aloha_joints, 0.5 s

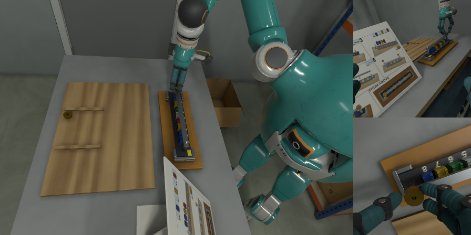R joints 80 145 -56 136 -57 73 164, 272 -422 951, 0 0 -100, 83 55 0, 24, tips 0 -21 146, 12 19 147, -12 21 147. L joints 47 50 23 124 -63 77 -132, 419 159 1069, 15 -97 -20, -96 -9 -28, 126, tips 0 75 145, 12 -74 147, -12 -74 147. Torso joints 378. Base. Camera 709 -100 1439, -52 -35 -78, -70 70 15
[0.825, 0.874, 0.393, 2.156, -1.105, 1.348, -2.304, 1.00, 0.000, 0.075, 0.145, 0.012, -0.074, 0.147, -0.012, -0.074, 0.147, 1.401, 2.529, -0.983, 2.380, -1.001, 1.267, 2.854, 0.19, 0.000, -0.021, 0.146, 0.012, 0.019, 0.147, -0.012, 0.021, 0.147, 0.378, 0.000, 0.000, 0.000]

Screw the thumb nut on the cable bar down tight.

[0.821, 0.872, 0.392, 2.155, -1.107, 1.349, -2.308, 1.00, 0.000, 0.075, 0.145, 0.012, -0.074, 0.147, -0.012, -0.074, 0.147, 1.607, 2.446, -1.085, 2.381, -1.079, 1.400, 1.799, 0.19, 0.000, -0.022, 0.145, 0.012, 0.020, 0.147, -0.012, 0.021, 0.146, 0.380, 0.000, 0.000, 0.000]
